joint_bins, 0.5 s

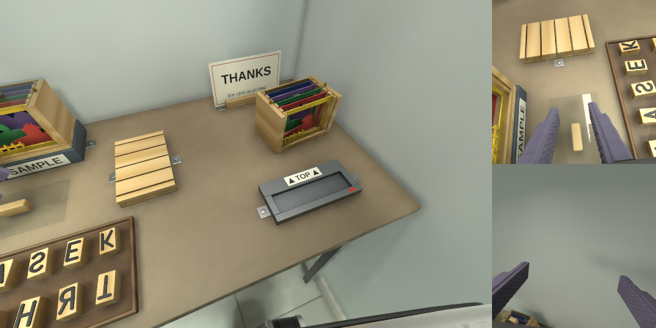R joints 151 -14 130 34 94 82 -20, 602 -60 609, 67 64 -37, 54 -77 -36, 128. L joints 54 91 -46 100 -55 83 -67, 402 374 85, 15 -58 -80, -97 -24 -1, 42. Torso joints 222. Camera 146 -10 386, 63 -8 -77, -13 -99 0

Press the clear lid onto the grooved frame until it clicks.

128 128 128 129 128 128 128 255 122 138 124 102 137 139 93 84 128
